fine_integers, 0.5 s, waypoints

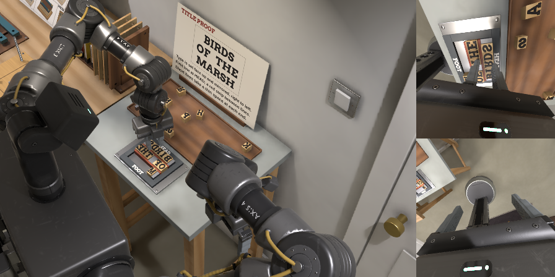R 343 -177 1260, 0 0 -100, 0 -100 0, 110. L 424 339 915, 0 0 -100, 99 -11 0, 27. Camera -18 -676 2347, 33 52 -79, 86 -51 1
34327,-17719,125959,-31393,-5,-27,11000,42354,33854,91499,-23418,-20939,63,2687

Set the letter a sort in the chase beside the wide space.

34348,-17752,125934,-31393,21,-19,11000,46085,39119,91450,-10197,-29727,13,2687
